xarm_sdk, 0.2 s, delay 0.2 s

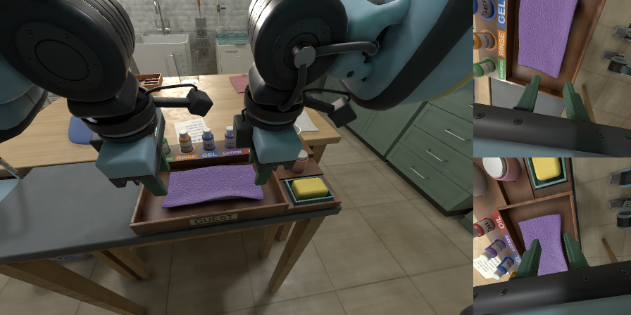R 450 -85 111, 19 1 -98, -98 0 -19, 37. L 453 84 110, 19 1 -98, -98 0 -19, 37. Base. Head -9 42. Camera 234 -13 338, 73 -11 -67, -15 -99 0
right.set_servo_cartesian([450.0, -84.9, 110.8, -169.1, 0.3, -89.7])
right.set_gripper_position(289)
left.set_servo_cartesian([453.0, 84.0, 110.4, -168.9, 0.6, -89.8])
left.set_gripper_position(289)
base.move(0.0, 0.0, 0.0)
head.move(-8.8, 42.0)

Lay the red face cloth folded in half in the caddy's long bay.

right.set_servo_cartesian([456.0, -85.8, 142.0, -179.4, 0.2, -89.7])
right.set_gripper_position(328)
left.set_servo_cartesian([458.9, 85.3, 142.5, -179.0, 0.2, -89.9])
left.set_gripper_position(328)
base.move(0.0, 0.2, 0.0)
